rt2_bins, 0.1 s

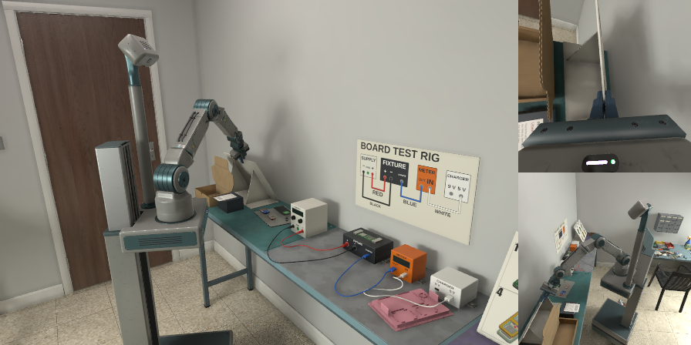R 352 687 249, 17 62 -77, 77 40 49, 3. Base. Camera 332 -1324 701, 6 97 -26, 100 -7 -4

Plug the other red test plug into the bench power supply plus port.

0 128 127 132 128 128 128 255 128 128 128
